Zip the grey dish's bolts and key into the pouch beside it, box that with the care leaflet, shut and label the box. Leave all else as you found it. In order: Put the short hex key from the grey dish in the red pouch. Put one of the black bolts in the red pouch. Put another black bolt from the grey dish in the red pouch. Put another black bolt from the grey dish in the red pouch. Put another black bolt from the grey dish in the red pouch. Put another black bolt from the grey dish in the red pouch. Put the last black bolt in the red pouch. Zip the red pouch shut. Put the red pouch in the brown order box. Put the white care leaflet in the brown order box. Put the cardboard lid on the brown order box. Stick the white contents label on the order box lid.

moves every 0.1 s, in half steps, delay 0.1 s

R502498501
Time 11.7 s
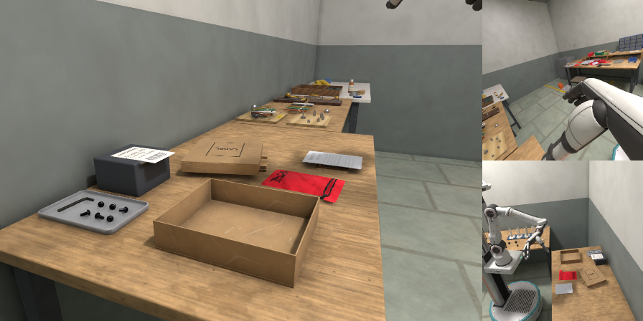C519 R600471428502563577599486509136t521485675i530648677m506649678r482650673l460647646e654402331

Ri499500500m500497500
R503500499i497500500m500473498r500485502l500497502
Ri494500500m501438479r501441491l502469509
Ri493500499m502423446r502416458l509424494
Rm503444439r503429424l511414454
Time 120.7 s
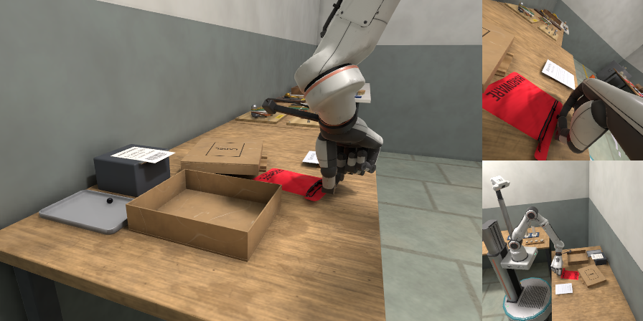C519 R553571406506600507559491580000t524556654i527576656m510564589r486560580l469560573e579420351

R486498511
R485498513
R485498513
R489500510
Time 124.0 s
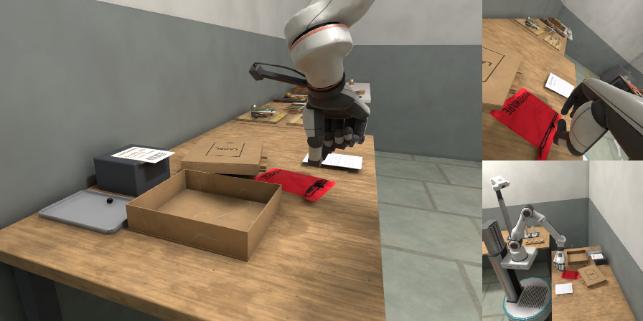C519 R543551408503600508550492586003t524549654i525585657m509561605r486557594l469555585e591410344

R435422487500464500500
R430432489501464498500
R426440487502464496500
R427452485503462495500
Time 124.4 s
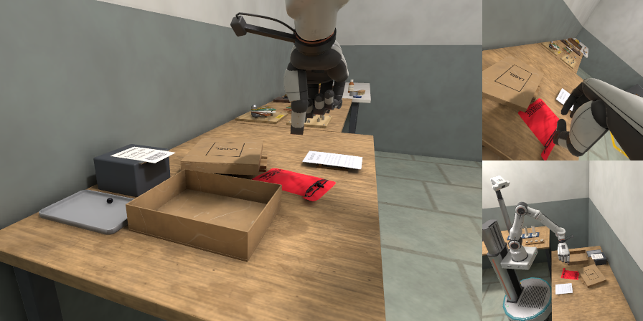C519 R528535406501600509526491596003t524549654i525585657m509561605r486557594l469555585e597407339

R427458485503462493500
R428468488503464490500
R428474488503466490500
R431480487503468488500
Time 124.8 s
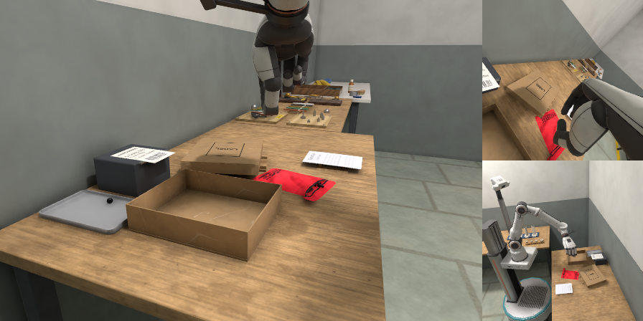C519 R511527403506599512497488599003t524549654i525585657m509561605r486557594l469555585e594408338

R429486486504466487500
R429494486506466487500
R429500486506466487500
R430506484505468485500
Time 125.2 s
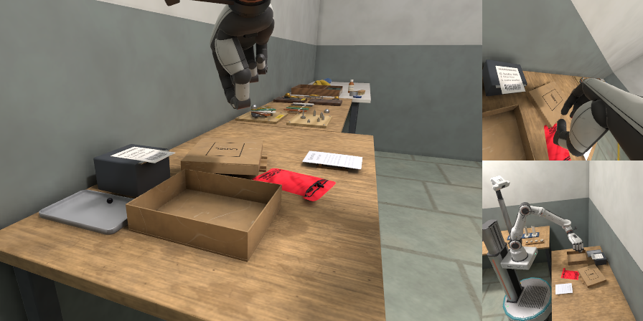C519 R495525400514597518470487595003t524549654i525585657m509561605r486557594l469555585e586412338

R432512485506468483500
R432518485508468484500
R432524485507468486500
R432530485508470484500
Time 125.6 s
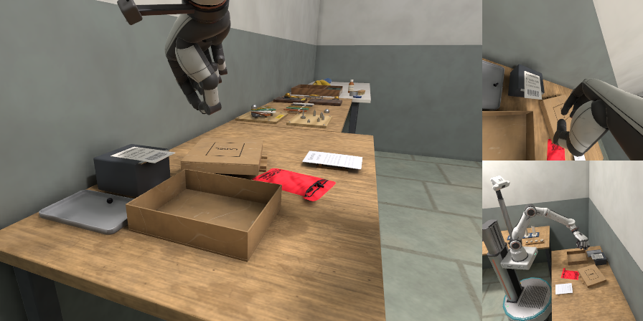C519 R480528398523594527446489584003t524549654i525585657m509561605r486557594l469555585e575420338

R432536485509470482500
R432546485509470482500
R434552486508470484500
R432562485509468482500
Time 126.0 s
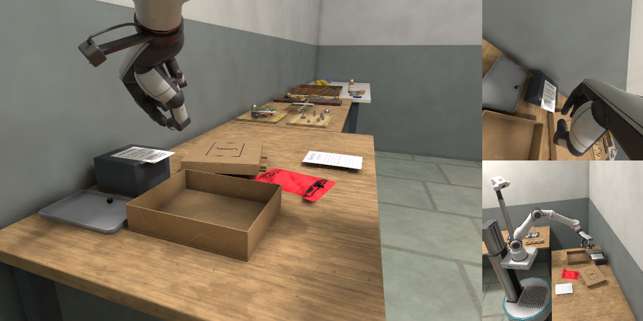C519 R465536395529588538428494569003t524549654i525585657m509561605r486557594l469555585e562432337

R434570486510470483500
R438580486510472485500
R444584487509474486500
R456574490508480488500
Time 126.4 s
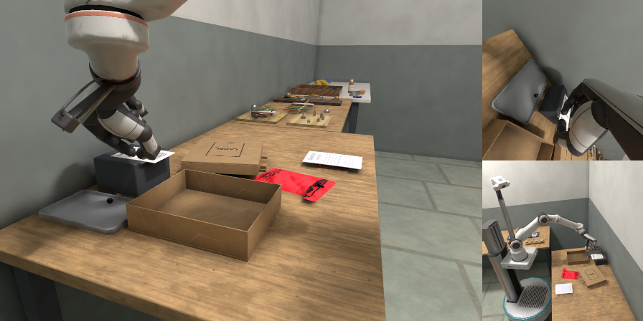C519 R450552392533580551414503551003t524549654i525585657m509561605r486557594l469555585e550450336

R469554494505486494500
R486528498503492499500
hold
hold
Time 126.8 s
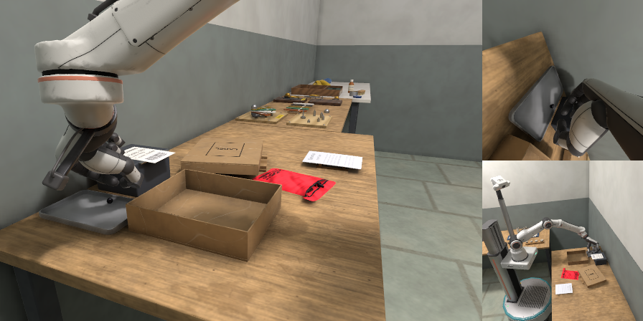C519 R444562391533576557410506544003t524549654i525585657m509561605r486557594l469555585e546459336

hold
R504514500
R504528500
R504530500
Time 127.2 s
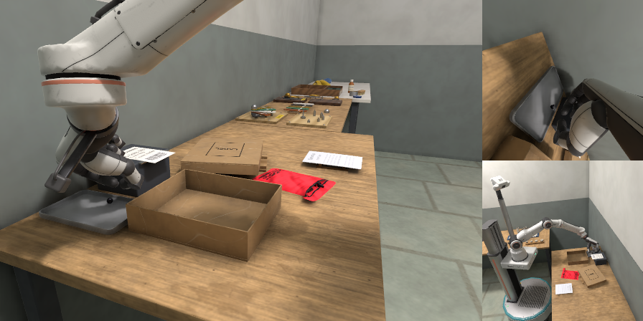C519 R444564391532576556410506543003t524549654i525585657m509561605r486557594l469555585e546460336

R503520499
R499510493
R494504486
R491500482
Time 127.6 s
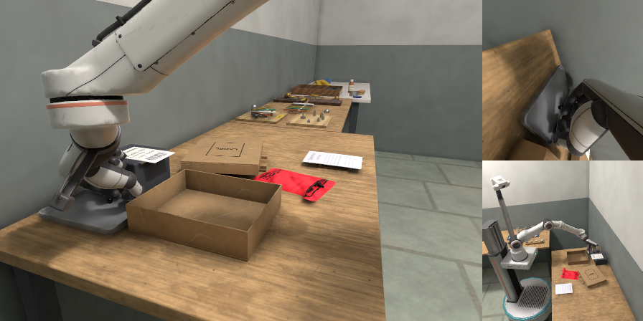C519 R444568390532576556410505544003t524549654i525585657m509561605r486557594l469555585e544463335

R488498483
R488496483
R492490485
R497478492
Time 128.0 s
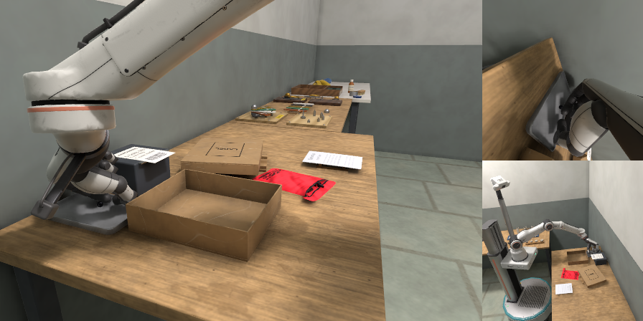C519 R441568386532576556410506544003t524549654i525585657m509561605r486557594l469555585e544466333

R500466500497498501500
R503468504492494503500
R502476505487490505500
R500486504479486507500
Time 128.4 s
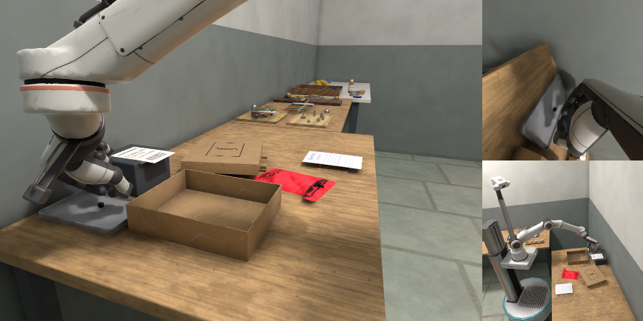C519 R440563386529579555409506540003t524549654i525585657m509561605r486557594l469555585e546458335

R497492505472482509500
R497494505469480509500
R497496507469482509500
R497496507471482510500
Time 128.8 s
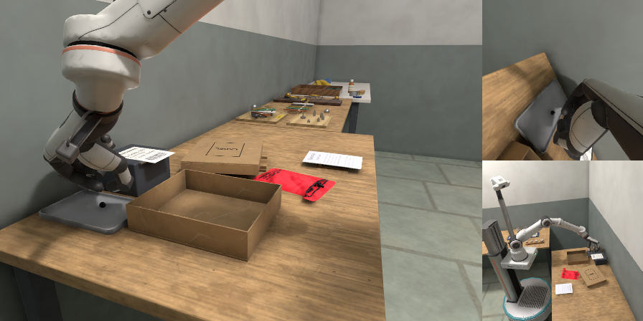C519 R439562386518589541404507526003t524549654i525585657m509561605r486557594l469555585e551450342

R497494507472482511500
R499496506473484509500
R499496506477488507500
R499498506480488506500
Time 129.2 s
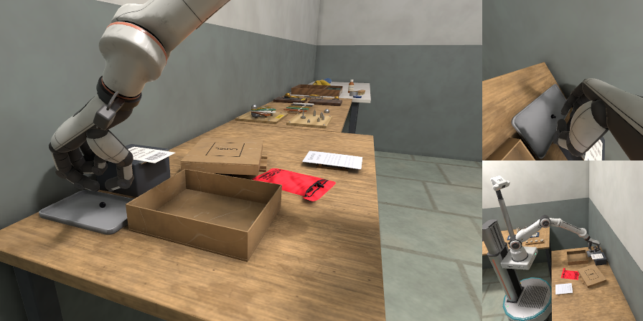C519 R437562386508596525401505513003t524549654i525585657m509561605r486557594l469555585e554447348

R497498505481488507500
R497498505480488508500
R499498506479488507500
R497498505479488507500
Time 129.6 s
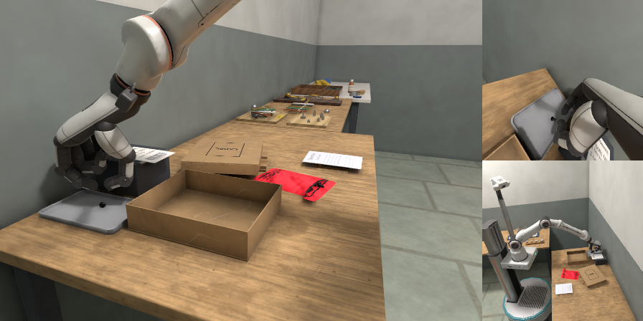C519 R436562387501599512400501503003t524549654i525585657m509561605r486557594l469555585e555448354

R496498505479488507500
R498498504484490506500
hold
R500498500495498502500
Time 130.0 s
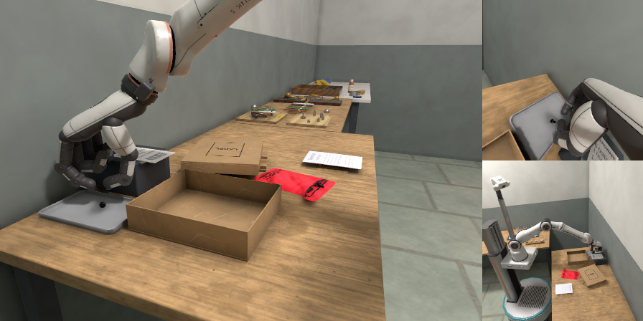C519 R434562387497600501400497495003t524549654i525585657m509561605r486557594l469555585e555451358

R502498501497500501500
hold
hold
hold
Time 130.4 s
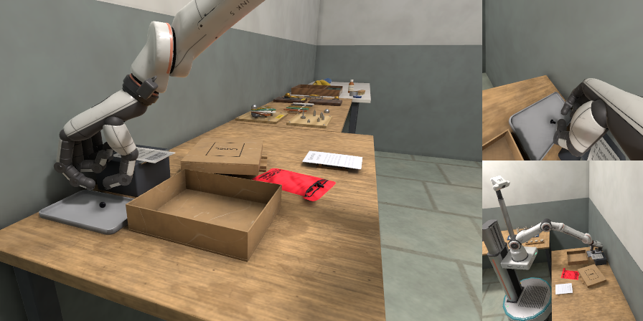C519 R434562387496600499400496495003t524549654i525585657m509561605r486557594l469555585e555451359

R503508499501486498500
R502516496502474496500
R503522499500470496500
R503518499500470496500
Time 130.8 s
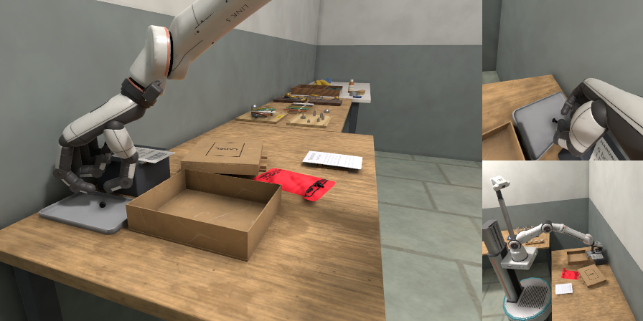C519 R434565386499600500402499480003t524549654i525585657m509561605r486557594l469555585e553457361

R503518499499474497500
R504518497500482500500
R503518499500492500500
R502514501
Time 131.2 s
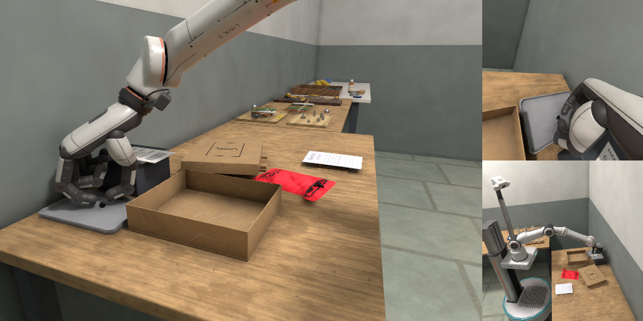C519 R434570386500600500406500466003t524549654i525585657m509561605r486557594l469555585e551465363

R502510501
hold
hold
Rt500502500i500497500
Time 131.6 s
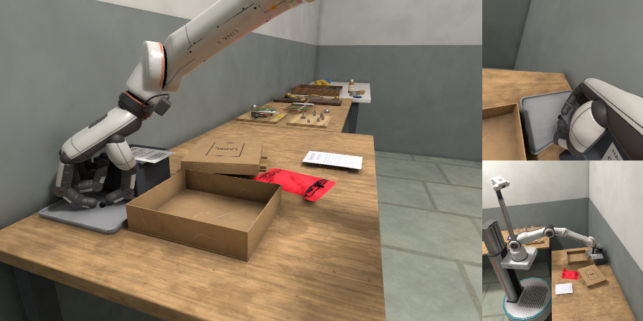C519 R434571386500600500406500466002t524549654i526584657m509561605r486557594l469555585e551466363

Rt500505500i500495500
hold
Rt500504500i500495500
Rt500503500i500495500
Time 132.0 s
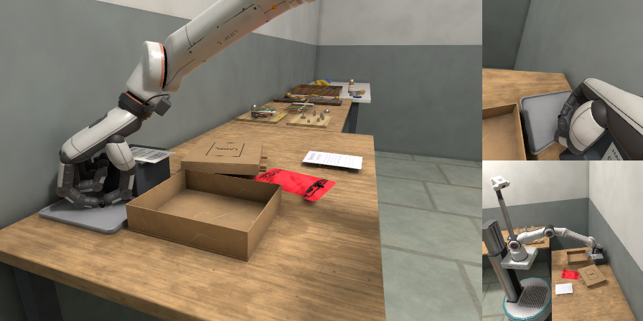C519 R434571386500600500406500466000t524554654i526579656m509561605r486557594l469555585e551466363

Rt500503500
Rt500503500i500496500
Rt500499500i500499500
Rt500501499i500498499m500501498r500500498l501500498
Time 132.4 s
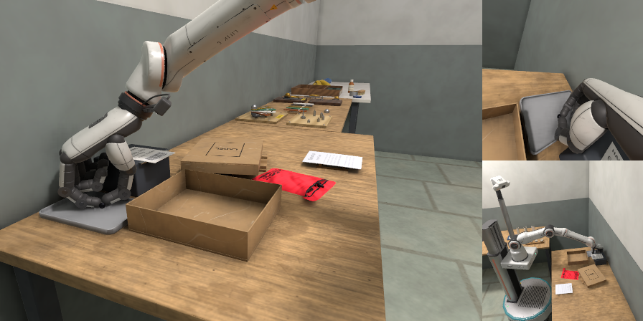C519 R434571386500600500406500466000t524555655i526576657m509561605r486557594l469555585e551466363

Rt501502498i501497498m500500495r500500496l501501496
Rt501504498r500500496
Rm500500495r500500496l501501496
Ri500496499m500500495r500500496l501501497
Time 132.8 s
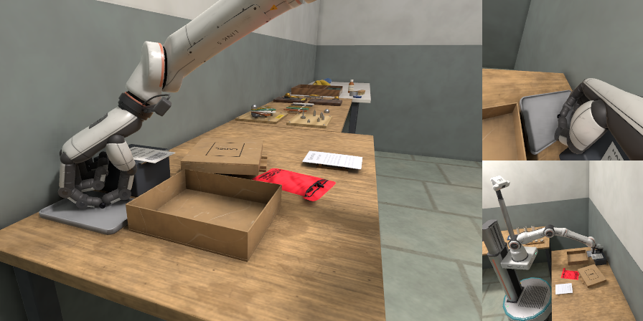C519 R434571386500600500406500466000t525555654i527576656m509561600r486557590l470556581e551466363

Rr500500496l501501497
Rm500500496r499501496l500501497
R502496501m500500496r499501496l500501497
R504486502
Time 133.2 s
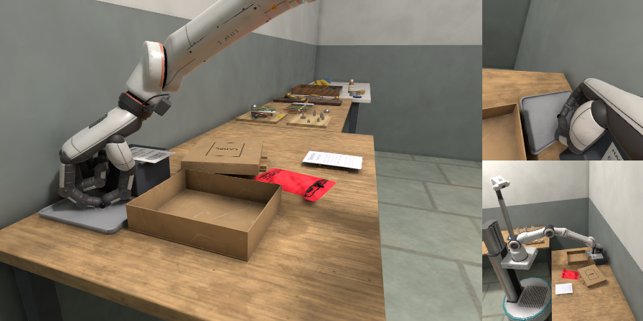C519 R434571386501600500406500466000t524555654i526576656m509562595r486558585l470558576e551466363

R503472499m500500496r500501496l500501497
R502448496
R503430493t501505498m500501497r500501497l500501497
R512418494497506496500m500502498r500502498
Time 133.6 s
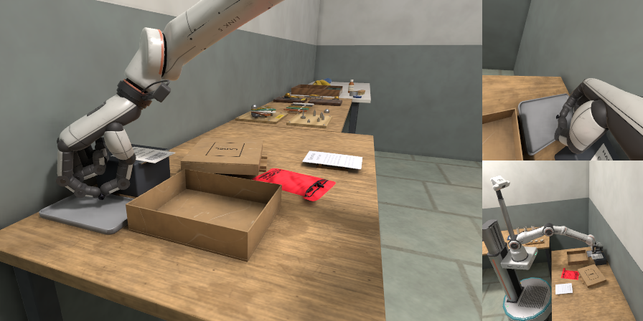C519 R434561385500600500406500466000t525555654i526575657m509562590r486559581l469559573e552459362

R521420497495514491500
R536442504494522486500
R547470509492528480500
R553488514491530478500
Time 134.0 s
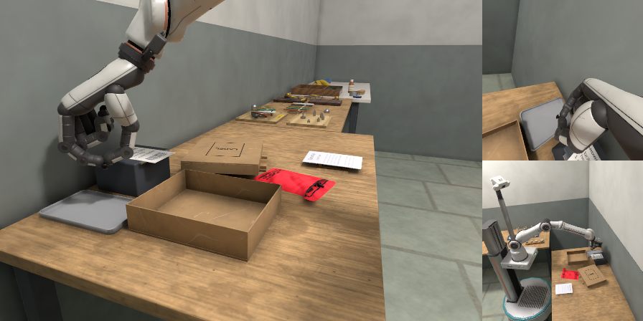C519 R442549385509599494402508481000t525556654i526576657m509564589r486560580l469559572e557448360

R550490515492532480500
R550490515493532481500
R551492513495532482500
R554496513496532480500
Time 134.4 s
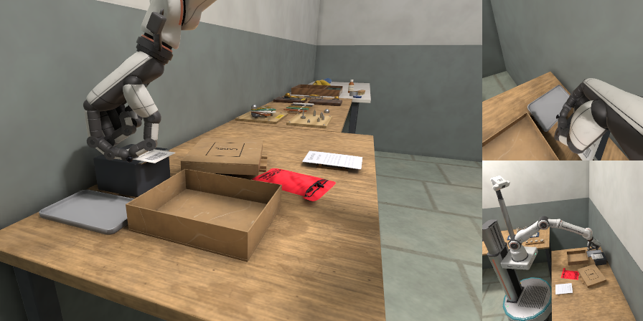C519 R453547388520597485402521505000t525556654i526576657m509564589r486560580l469559572e561442360

R554496513496534480500
R553496514497534483500
R553496514499534484500
R553498514499534484500
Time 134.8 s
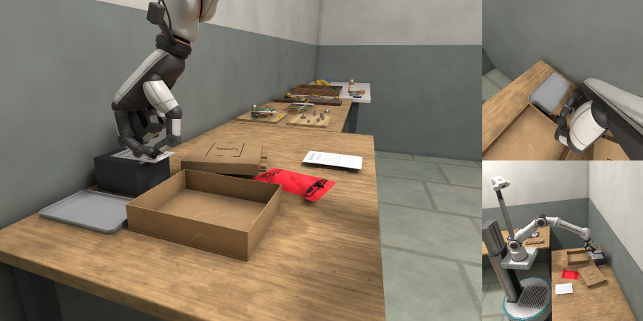C519 R465547390526593476410533529000t525556654i526576657m509564589r486560580l469559572e565435359

R554498513499534484500
R554500513501534485500
R554500513502534486500
R556502513502534486500
